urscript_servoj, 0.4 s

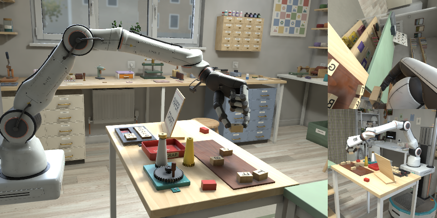R joints 3 29 75 -74 59 7, 776 -222 164, -13 -70 -71, 98 -21 3, 19, tips 21 37 176, 22 94 178, 9 61 92, -14 58 82, -31 59 75. Torso joints 346. Camera 283 -1052 435, 26 93 -24, 96 -26 3
servoj([0.0508, 0.5096, 1.3108, -1.2927, 1.0233, 0.1264])
rq_move(220)
set_thumb([0.021, 0.037, 0.176])
set_index([0.022, 0.094, 0.178])
set_middle([0.009, 0.061, 0.092])
set_ring([-0.014, 0.058, 0.082])
set_little([-0.031, 0.059, 0.075])
set_torso([0.346])

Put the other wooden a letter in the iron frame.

servoj([-0.0872, 0.2477, 1.6370, -1.3713, 1.0552, 0.2603])
rq_move(246)
set_thumb([0.023, 0.064, 0.168])
set_index([0.026, 0.067, 0.170])
set_middle([0.009, 0.063, 0.090])
set_ring([-0.015, 0.060, 0.080])
set_little([-0.031, 0.059, 0.073])
